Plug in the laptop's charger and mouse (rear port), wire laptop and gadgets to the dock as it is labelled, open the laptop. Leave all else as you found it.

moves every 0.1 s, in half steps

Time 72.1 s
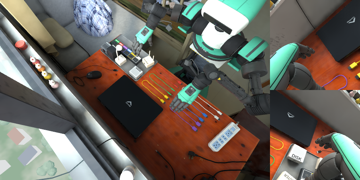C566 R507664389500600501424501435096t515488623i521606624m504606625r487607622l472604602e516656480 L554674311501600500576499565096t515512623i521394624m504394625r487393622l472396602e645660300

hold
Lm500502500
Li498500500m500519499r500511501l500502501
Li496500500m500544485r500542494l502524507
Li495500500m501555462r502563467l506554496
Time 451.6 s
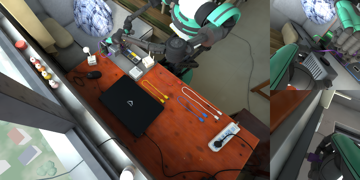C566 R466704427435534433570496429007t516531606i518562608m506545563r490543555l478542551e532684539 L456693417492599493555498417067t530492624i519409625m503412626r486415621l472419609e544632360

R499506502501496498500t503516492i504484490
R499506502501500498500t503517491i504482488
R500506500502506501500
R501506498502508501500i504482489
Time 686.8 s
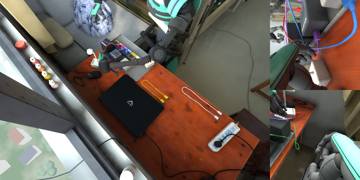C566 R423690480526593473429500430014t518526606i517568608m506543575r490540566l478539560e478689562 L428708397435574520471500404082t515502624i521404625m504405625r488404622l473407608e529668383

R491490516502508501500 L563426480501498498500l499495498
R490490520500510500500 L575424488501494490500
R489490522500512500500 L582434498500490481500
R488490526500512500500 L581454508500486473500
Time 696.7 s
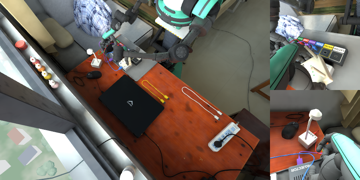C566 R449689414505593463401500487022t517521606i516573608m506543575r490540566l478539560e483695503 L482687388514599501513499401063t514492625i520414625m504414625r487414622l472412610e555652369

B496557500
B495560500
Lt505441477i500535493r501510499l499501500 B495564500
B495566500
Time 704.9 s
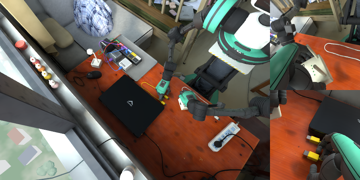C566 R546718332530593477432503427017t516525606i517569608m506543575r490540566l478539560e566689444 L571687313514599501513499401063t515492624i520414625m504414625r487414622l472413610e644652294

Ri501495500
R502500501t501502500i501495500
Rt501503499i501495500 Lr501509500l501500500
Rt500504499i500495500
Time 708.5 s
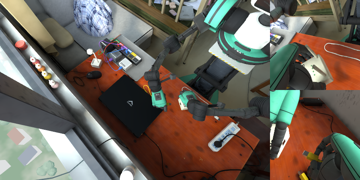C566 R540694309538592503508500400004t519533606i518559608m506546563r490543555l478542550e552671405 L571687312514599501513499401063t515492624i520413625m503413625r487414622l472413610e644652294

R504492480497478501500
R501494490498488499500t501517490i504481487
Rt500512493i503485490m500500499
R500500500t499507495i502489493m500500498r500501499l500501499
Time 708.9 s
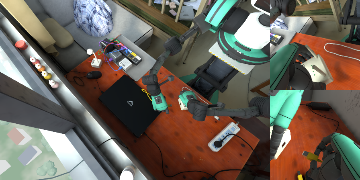C566 R540693307538592506519499402004t519533606i519558608m506546563r490543555l478542550e552668399 L571687312514599501513499401063t515492624i520413625m503413625r487414622l472413610e644652294

Rt499506496i501490494m500500499r500500499l501501500
R502500501l501500500
R512498502499500502500i502490494m500500501r500500501
R525494506498498506500
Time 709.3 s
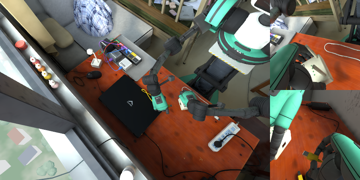C566 R541693307538592506519498402004t518533606i518559608m506546562r490544555l478542550e552668400 L571687312514599501513499401063t515492624i520413625m503413625r487414622l472413610e644652294

R539492508498496508500
R546492508496496507500t499507495i502489493l500500501
R542494507t500510495i503487492
R532498506499498502500t500512493i503485490r500499500
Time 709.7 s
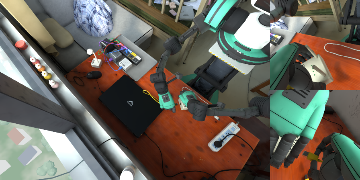C566 R550692308533594504521497402004t518533606i518559608m506546562r490544556l478542551e553672404 L571687312514599501513499401063t515492624i520413625m503413625r487414622l472413610e644652294

R518500503t500511493
Rt500507496i502490494r500500499l500500499
Rt500506497
R500498500l501500500
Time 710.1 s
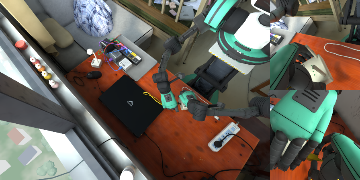C566 R552692309533594504521497402004t518533606i520559608m506546562r490543555l478542550e553673405 L571687312514599501513499401063t515492624i520413625m503413625r487414622l472413610e644652294

hold
hold
hold
R502498501
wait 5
Rt501510494i501487491r499500500
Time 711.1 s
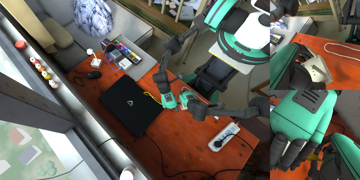C566 R552692309533594504522497402004t518533606i520558608m506546562r490544555l478542550e553673405 L571687312514599501513499401063t515492624i520413625m503413625r487414622l472413610e644652294

Rt501511494i501486491
Rt501514493i502483490
Rt501514493
hold
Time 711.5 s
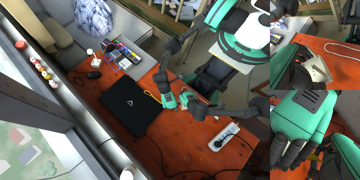C566 R552692309533594504522497402004t518533607i519558609m506546562r489543556l478542551e553673405 L571687312514599501513499401063t515492624i520413625m503413625r487414622l472413610e644652294

hold
hold
hold
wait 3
R500498500500504500500
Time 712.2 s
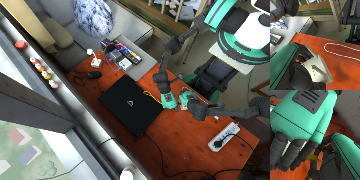C566 R552692309533594504521497402004t518533607i519558609m506546562r489543556l478542551e553673405 L571687312514599501513499401063t515492624i520413625m503413625r487414622l472413610e644652294

R500498500497510501500
R502498501497512501500
R504498501
R506498502
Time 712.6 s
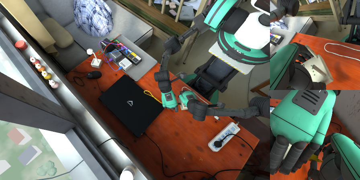C566 R552691309533595501515496401004t518533607i519558609m506546562r489543556l478542551e554674407 L571687313514599501513499401063t515492624i520413625m503413625r487414622l472413610e644652294

hold
R504500501
R504498501
R506498502
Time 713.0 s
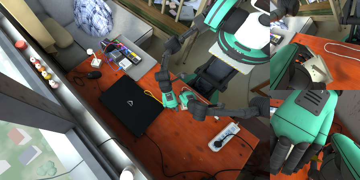C566 R553691309533595501515496401004t518533607i519558609m506546562r489543556l478542551e554675407 L571687312514599501513499401063t515492624i520413625m503413625r487414622l472413610e644652294

hold
R504500499497500501500
R504498499496500501500
R504498501498500499500
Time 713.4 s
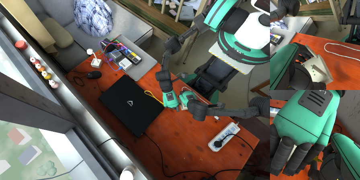C566 R554691309532595500515494401004t518533607i519558609m506546562r489543556l478542551e554675408 L571687312514599501513499401063t515492624i520413625m503413625r487414622l472413610e644652294

R503500503504500499500
R504500501
R504500499498500499500
Rt502518490i503481487
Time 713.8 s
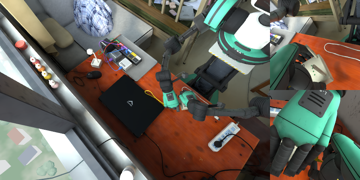C566 R554692309533595501515496401004t518533607i519558609m506546562r489543556l478542551e554675407 L571687312514599501513499401063t515491624i520413625m504413625r488414622l472413610e644652294

R506498502t503521488i504479484
R504498501502500501500t504524485i505476481
Rt503521487i505479484
Rt503524484i505476481
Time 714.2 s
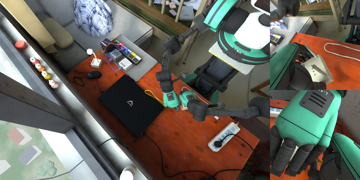C566 R554692309533594501515496401004t518533607i518558609m506546562r489543556l478542551e554675408 L571687312514599501513499401063t516491624i520413625m504414625r488414622l472413610e644652294

hold
hold
R504498501t503528480i506473477
R506500502t504530478i507472474
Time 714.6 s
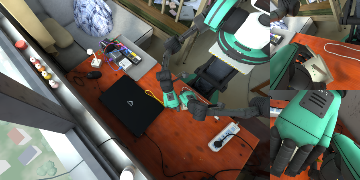C566 R555692309533595501515496401004t518533607i519558609m506546562r489543556l478542551e554675408 L571687312514599501513499401063t516491624i520413625m504414625r488414622l472413610e644652294

R506500502497500501500
hold
R506500502500500500500
R506500502504500499500
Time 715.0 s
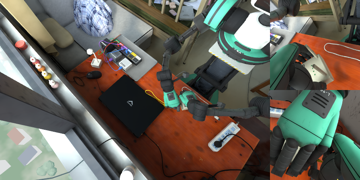C566 R555692309532595501515495401004t518534607i518559609m506546562r489543556l478542551e554676408 L571687312515599501513499401063t516491625i520413625m504414625r488414622l472413610e644652294

R506500500502500501500
R506500500498500499500
R508500500 Lt501442477r500509499l501499500
R508500502502500501500
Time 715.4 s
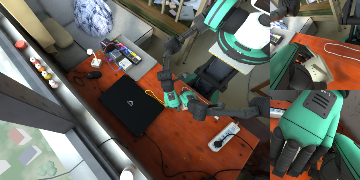C566 R556692309533595500515495401004t518534607i518559609m506546562r489543556l478542551e554676408 L571687312515599501513499401063t517491624i520413625m504414625r487415622l472413610e644652294

hold
R508500500500498500500
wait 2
R506500500500500500500
hold
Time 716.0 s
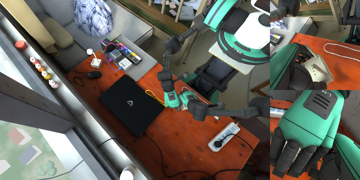C566 R556692309532595501515496401004t518534607i518559609m506546562r489543556l478542551e554676408 L571687313515599501513499401063t517491624i520413625m504414625r487415622l473413610e644652294

Lt499442477i500537492m501519496l500501500
hold
hold
R508500502
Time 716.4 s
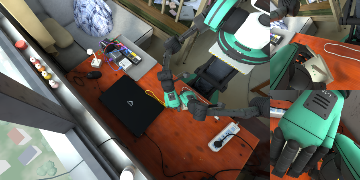C566 R556692309532595501515496401004t517534607i518559609m506546562r489543556l478542551e554676408 L571687312515599501513499401063t516492624i522414625m504414625r488414622l473414610e644652294

R510500501 Li499536492l500501500
R510500501
R512500502
hold
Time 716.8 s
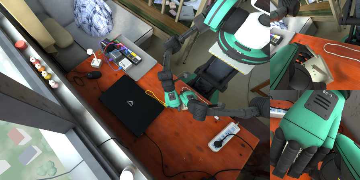C566 R556692309532595501515496401004t517534607i518559609m506546562r489543556l478542551e554676408 L571687313515599501513499401063t516492624i522414625m505414625r488414622l473414610e644652294

R512500502
R512500502 Lr500509499l500502500
R514500502
R512500502
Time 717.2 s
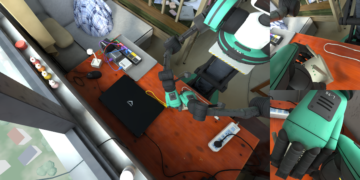C566 R557692309532595501515496401003t516534607i518560609m506546562r489543556l478542551e554676409 L571687313515599501513499401063t515492624i522414625m505414625r488414622l473415609e644652294

R510502501
R510502501
R510500501
R512500502
hold
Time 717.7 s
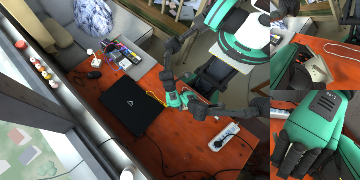C566 R558692310533594501515496401003t516535606i518560609m506546562r489543556l478542551e555677409 L572687313515599501512500401063t515492624i522414625m505414625r488414622l473415609e645652294

hold
Ll500503500
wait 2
R503500499t504516491i504482488
R494500498t500499500i500499500 Lt501441477l501504501
R494500498i500501500
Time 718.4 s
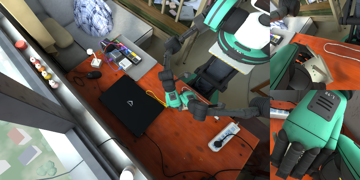C566 R557692309533594501515496401003t516534607i518559609m506546562r489543556l478542551e554676408 L571687312514599501513500401063t515492624i522414625m505414625r488414622l473415609e644652294

Rt500498500i500502500
Rt500498500i500503500 Li499535493m500518497l502503500
Rt500497500i500503500
Rt501493499i499506499m500499504r500498504l500499503
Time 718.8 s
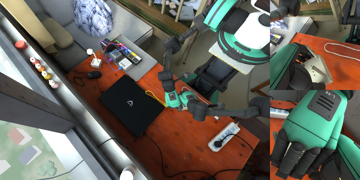C566 R557692309533595501515496401007t515532607i518562609m506546562r489543556l478542551e554676408 L571687312514599501513499401063t513492624i522414625m504414625r488414622l473415609e644652294

Rt501493500m500499506r500499503
Rt502494500m500500506r500498506l501498506
Rt502503500i501494499m500499508r501498508l501498507
R499498502t501505500i501494500 Lt506441477l501505501
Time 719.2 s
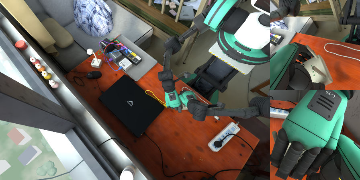C566 R557692309533595501515496401016t517525606i517566608m506544570r490541562l478539557e554676408 L571687312514599501513499401063t512492624i522414625m504414625r488414622l473414609e644652294

R497498501i501495500
R496498499t500504500i500495500r500500501
Ri500495500m500500501
Rt500503500i501495500
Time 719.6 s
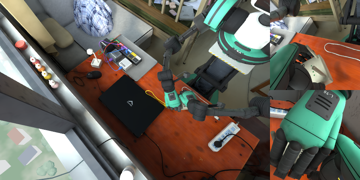C566 R556692309532595501515496401006t517530607i518559608m506543574r490540566l479539560e554676408 L571687312514599501513499401063t513492624i522414625m504414625r488414622l472415609e644652294

R499498502t500500499i500498499
Rt502513493i503487491m500500498r500500498l500500498
Rt503524485i505478482m500500497r500500497
Rt504529481i507474478m500500497l501500497 Lt507441477l501504501
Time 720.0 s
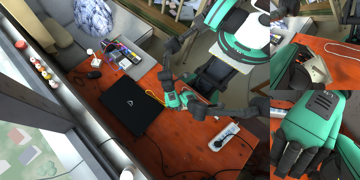C566 R556691309532595501515496401004t518532606i518558608m506543573r490540565l479539559e554676408 L571687313514599501513499401063t513492624i522414625m504414625r488414622l472415609e644652294

Rt504528480i507474477m500500497r500500497l501501497
Rt504530478i507471475m500500497r500500497
Rm500500497r500500497l500500498 Ll502502500
Rm500500497r500500497l500500498
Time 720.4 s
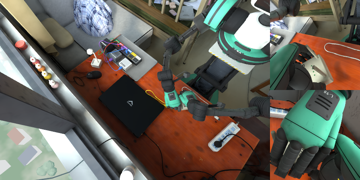C566 R556691309532595501515496401003t518533607i519559609m506543569r491540561l479540555e554676408 L571687312514599501513499401063t514492624i522414625m504414625r488414622l472415610e644652294

hold
Ri507470474m500500497r500501497l500501498
R504500499
R506500500m500500497l500501498
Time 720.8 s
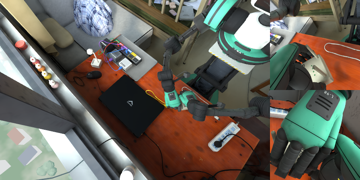C566 R556691309532595501515496401003t518534607i519559609m506543565r491541558l479540553e554676408 L571687312514599501513499401063t515492624i522414625m504414625r488414622l473415609e644652294

R506500500m500501498r499501499
R508500500 Lt505441477l501503501
R508500500
R510500501m500501499r500501499l500501499
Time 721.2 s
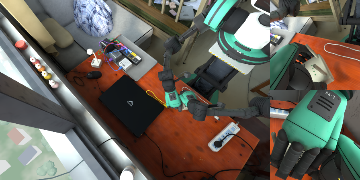C566 R557692309532595501515496401003t517534607i518559609m506544563r490541557l478541552e554676408 L571687313515599501513500401063t517492624i522414625m504414625r488415622l473416610e644652294

R510500501 Li498536492m500518496l501501500
R512500502
R512500502
R512500502
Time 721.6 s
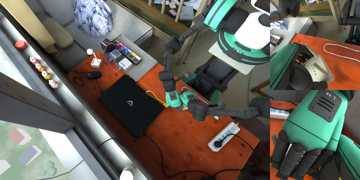C566 R558692309533595500515495401003t517535607i518560609m506545562r490542556l478542551e555677409 L571687313515599502512500401063t519492624i520413625m504414625r488415622l473416610e644652294

R514500502
R514500502 Lt500441477r501509499
R514500502
R514500502t506526480i508468473r500501500
Lt498441477i500537492l499501500
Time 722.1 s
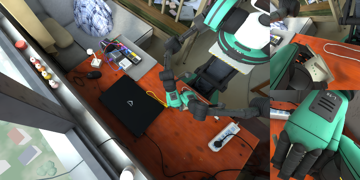C566 R558692310533594501515495401003t516535606i518560609m506545562r490542556l478542551e555677409 L572687313514599501512500401063t519492624i520413625m504414625r488416622l474416610e645652294

hold
hold
R506500500
R501498498
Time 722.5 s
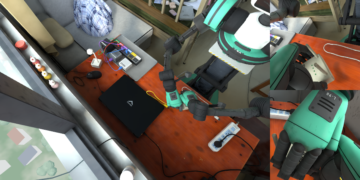C566 R558692310534594501515496401003t516535606i518560609m506545562r490543556l478542551e555677409 L572687313514599501512500401063t518492624i521413625m504414625r488415622l474416609e645652294

R496498499 Lt498441477l498502500
R496498499
R498498499
Lt500441477i500536492l500504501
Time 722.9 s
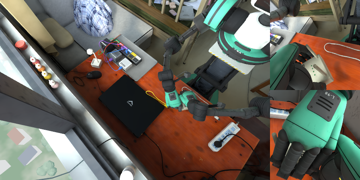C566 R557691309533594501515496401003t516535606i518560609m506545562r490543556l478542551e554676408 L571687312514599501513499401063t515492624i520414625m504414625r488415622l473416609e644652294

hold
hold
Rt503515491i504481488
R500500500t499500500i500499500
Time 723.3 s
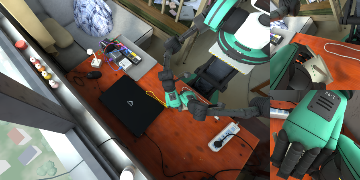C566 R557691309533594501515496401003t517535606i518560609m506545562r490543556l478542551e554676408 L571687312514599501513499401063t515492624i521414625m504414625r488415622l473416609e644652294

Rt500499500i500501500 Lr501509500l500503500
Rt500499500i500502500
Rt500498500i500503500
Rt500497500i499503500
Rt501493501i500505499m500499504r500498503l500499503 Li500535493l499505501
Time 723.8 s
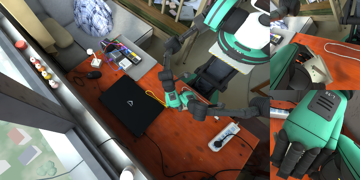C566 R557691309533595501515496401008t516532607i518563609m506545562r490543556l478542551e554676408 L571687312514599501513499401063t513492624i521414625m504414625r488414622l473415609e644652294

Rm500498507r500497504
Rt501496499i500502499m500499508r500498506l501498506
Rm500500506l500499503
R500498500m500500505r500500502l500500503
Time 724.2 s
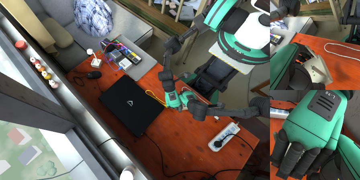C566 R557692309533595501515496401014t517526606i518566608m506544571r490540562l478540556e554676408 L571687312514599501513499401063t513492624i521415625m504414625r488414622l472415609e644652294

Rt501500499r500500502l500500502
R500498500t501501500r500500502
R500498500r500500502 Lt505441478r500509499
Rt500502500r500500502l500500501
hold
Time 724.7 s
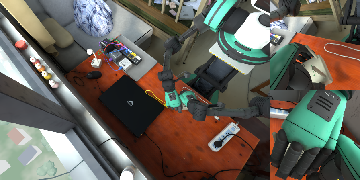C566 R557691309533595501515496401013t518527606i517566608m506543574r490540565l478540558e554676408 L571687312514599501513499401063t513492624i521415625m504414625r488414622l472415609e644652294

Rt500501500
R491488501500502500500t500496500i500503499r500500501l501499501 L508498502
R475470501500504500500 L522500505500502500500e520498481
R462460507500512500500t499497501 L535504509501506498500e531498476
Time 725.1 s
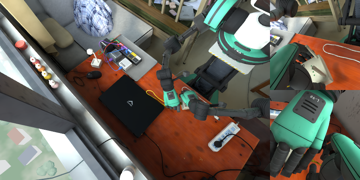C566 R553688309533594500513496401017t518524606i517569607m506543574r490540566l479539560e553675408 L574687313514599501512499401063t513492624i521415625m504414625r488414622l472415609e646652293

R457464518501526498500 L541508511499508497500
R458476527501534496500 L543514517499512497500
R465490531503536497500 L545518522501516496500t505441477l501504501
R471500533503536497500 L547524523501518496500
